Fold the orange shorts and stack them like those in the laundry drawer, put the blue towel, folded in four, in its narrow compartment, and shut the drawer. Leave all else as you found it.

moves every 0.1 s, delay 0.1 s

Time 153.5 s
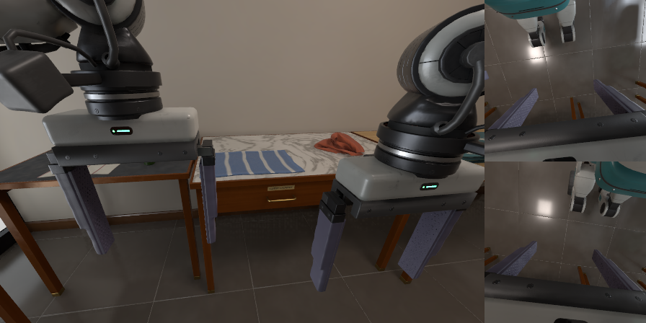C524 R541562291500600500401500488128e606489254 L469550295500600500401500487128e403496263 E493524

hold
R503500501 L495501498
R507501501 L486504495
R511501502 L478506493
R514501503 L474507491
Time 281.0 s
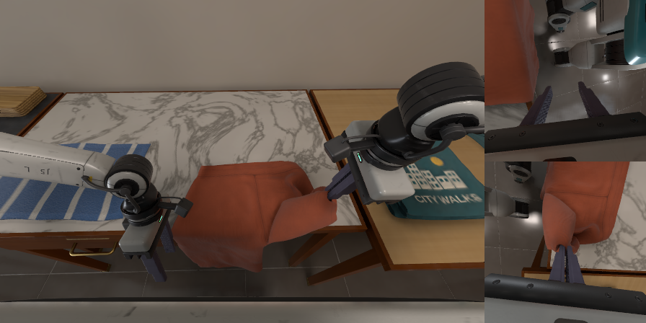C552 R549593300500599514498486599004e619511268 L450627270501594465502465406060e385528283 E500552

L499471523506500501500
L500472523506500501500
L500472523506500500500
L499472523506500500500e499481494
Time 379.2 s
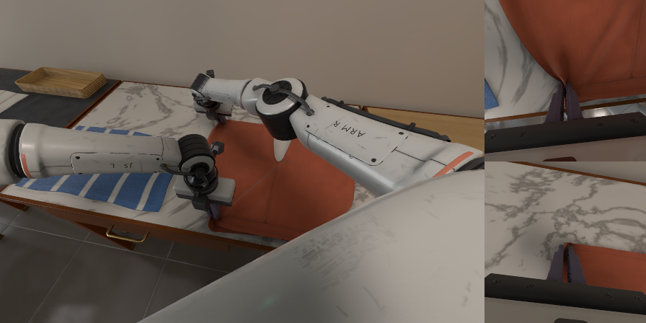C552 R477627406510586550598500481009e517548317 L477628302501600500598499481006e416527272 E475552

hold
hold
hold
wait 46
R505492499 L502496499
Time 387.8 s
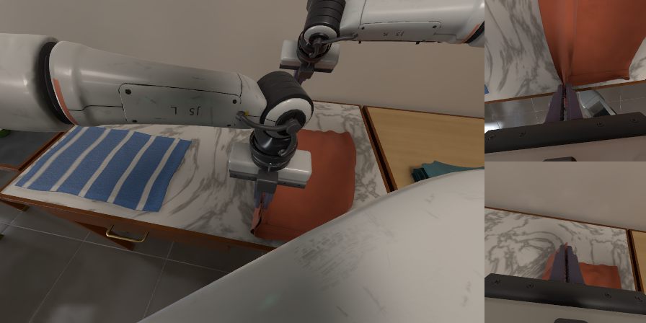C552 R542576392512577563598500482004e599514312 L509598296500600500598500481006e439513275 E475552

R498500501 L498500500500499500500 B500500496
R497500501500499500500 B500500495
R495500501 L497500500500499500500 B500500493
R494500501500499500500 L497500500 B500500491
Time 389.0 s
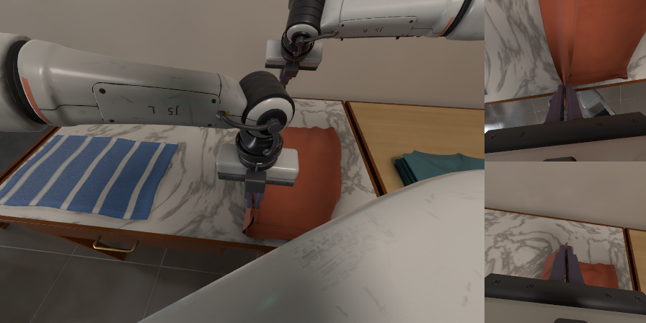C552 R531576394507577563599500488004e591512316 L504598296500600500599500488006e434513275 E475552

R479500503501497500500 L490499499500497500500 B500500481
R478500503500496500500 L490499499500496500500 B500500481
R476500502500496500500e483495506 L489500499500496501500 B500500480
R475499502501496500500 L488500499499496501500 B500500479
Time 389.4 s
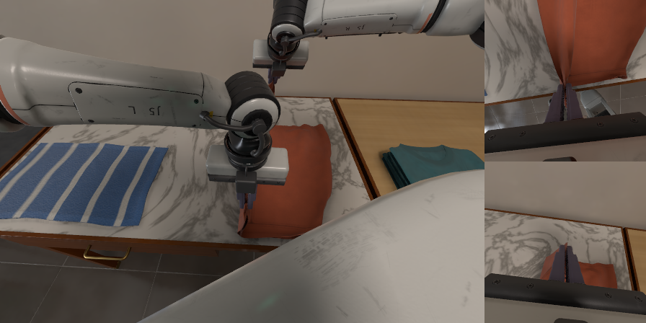C552 R521576395504577564600500493004e585512319 L499598296500600500600500493006e430512274 E475552

R474499501501496500500 L488500498499496500500 B500500478
R473500501500496500500 L488500498500496500500 B500500477
R472500501500495500500 L487500498500496500500 B500500477
R471500501500495500500 L487500498500495500500 B500500477
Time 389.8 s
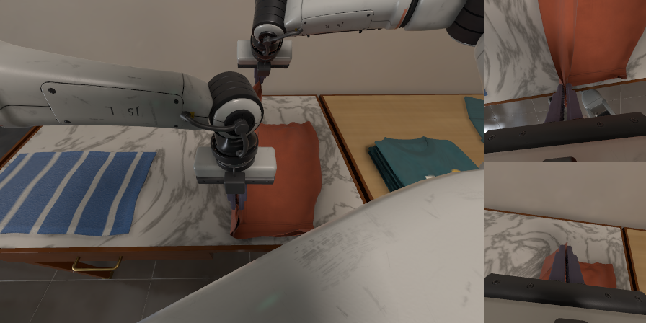C552 R510576396501577564600500499004e577510322 L494598296500600500600500499006e426511273 E475552

R470500500500495500500 L487500498500495500500 B500500476
R469499499500495500500 L487500497499495500500 B500500475
R470500499501495500500e479497503 L487500497499495500500 B500500475
R469500498501495501500 L486500496500495500500 B500500476
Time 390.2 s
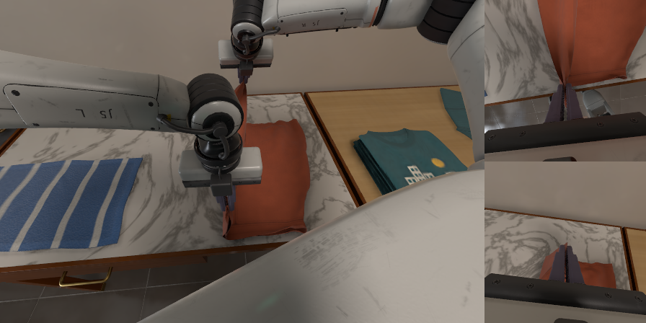C552 R497576396496577563600499507004e568511324 L488598295500600500600500507006e420510271 E475552

R468499497500495500500 L485500496500495500500 B500500476
R468499497500495500500 L486500496500495501500 B500500475
R468500497501495500500 L486500496500495501500 B500500475
R469500496501495500500 L487500495500495500500 B500500476
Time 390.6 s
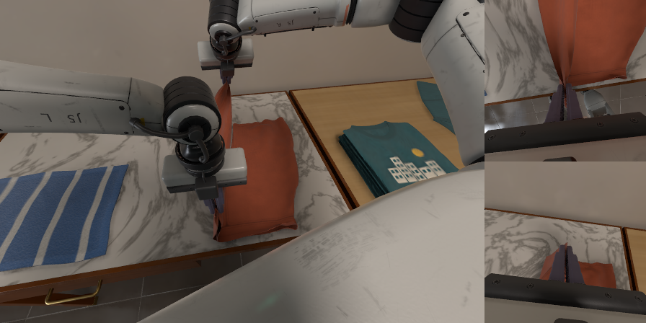C552 R483576394491577563599500514004e558511326 L482598293500600500599500514006e415509268 E475552

R469499495500495500500 L486500495499495500500 B500500476
R468500494500495501500 L486500495499495500500e489495493 B500500476
R469500494500495501500 L487500495500495500500 B500500476
R471500494501495500500 L487500495500496500500 B500500477
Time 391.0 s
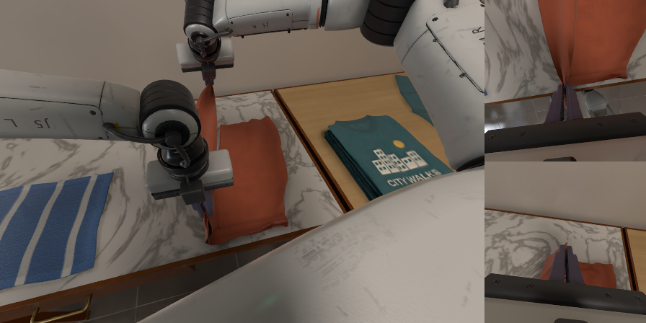C552 R469576392486577562598500522004e549512326 L476599291500600499598500522006e410508265 E475552

R471500493501495500500 L487500494500496500500 B500500478
R470500492500495500500 L487500494500495500500 B500500478
R471499492500495500500 L488500494499495500500 B500500479
R473499492501496500500e480500495 L489500495499495501500 B500500480
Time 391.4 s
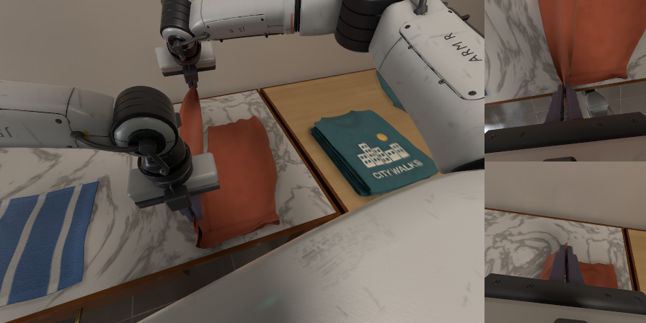C552 R456576389482577561596500529004e539513325 L471599289501600500596499528006e405507262 E475552

R474500492501496500500e481499494 L489500494500496501500 B500500480
R475499492500496500500 L489500494500496500500 B500500481
R477499492500496501500 L490500494500496500500 B500500482
R477500492500496501500 L491500494500496500500 B500500484
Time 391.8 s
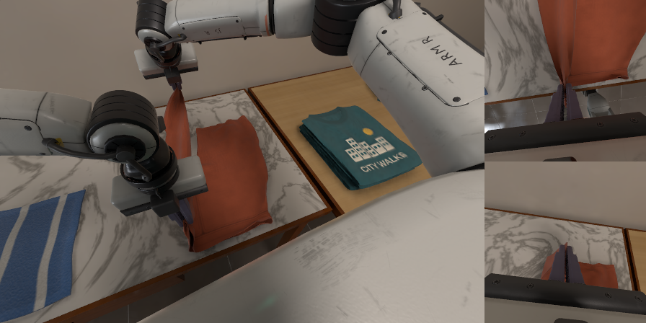C552 R445576386478577560594499535004e531514323 L466599287500600500594500535006e400506259 E475552

R478500492500496500500 L491500495500496500500 B500500485
R479500492500496500500 L491500495499497500500 B500500486
R481500492501497500500 L492500495499497500500 B500500486
R484500493501497500500 L493500495500497500500 B500500487
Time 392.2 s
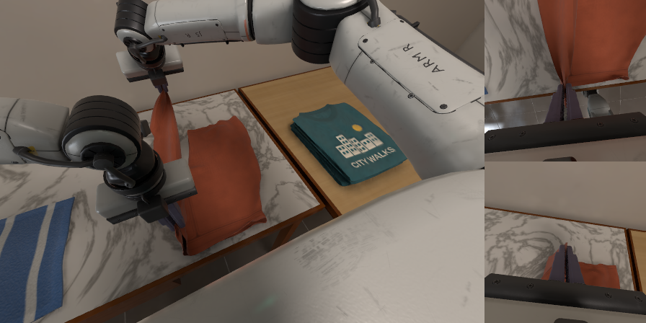C552 R435576382474577558591500540004e524515321 L462599285500600500592500540006e397506256 E475552

R485499494500497500500 L494500495500497500500 B500500489
R485500493500497500500 L494500496500498500500 B500500491
R486500493 L495500496500498500500 B500500492
R488500495501498501500 L495500496500498500500 B500500493
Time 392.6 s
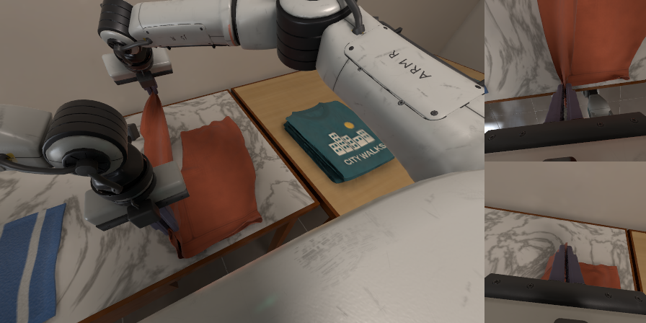C552 R428576379472577557590500544004e519517318 L459599283500600500590500544006e394506253 E475552

R491499496 L496500497499498500500 B500500495
R492500496500499500500 L497500498 B500500496
R493499497500499500500 L498500498500499500500
R495500498500499500500 L498500498 B500500499
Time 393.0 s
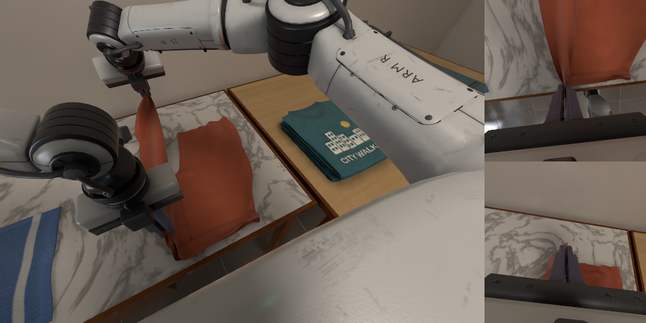C552 R424576377470577557589500546004e516517317 L457599281500600499589500546006e393506252 E475552

R496500498 L498499499500499500500
L499500499
R499500500 L500500499
R499500500500499500500 L500500499
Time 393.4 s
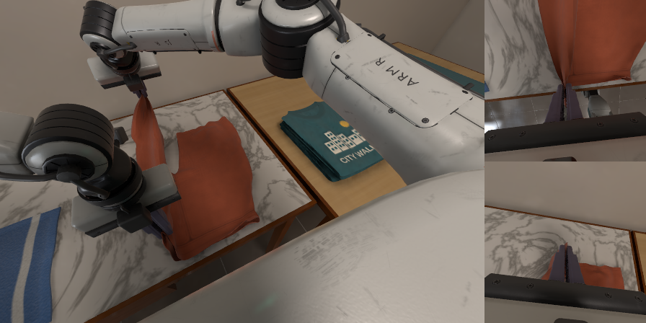C552 R422576376470577556588500547004e514518316 L456599281500600500588500547006e392506251 E475552

hold
hold
R500500500
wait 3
E507500
E529500
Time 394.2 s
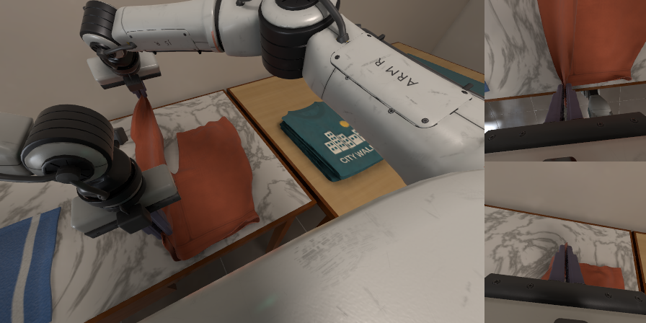C552 R422576376470577556588500548004e514518316 L456599281500600500588500547006e392506251 E475552

E556500
E574500
E571500
E547500
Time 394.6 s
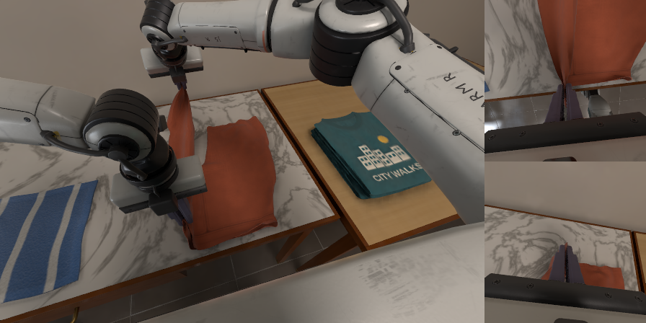C552 R457576389483577561596500527004e533518310 L469599289500600500597500526006e399506274 E488552

hold
hold
hold
hold
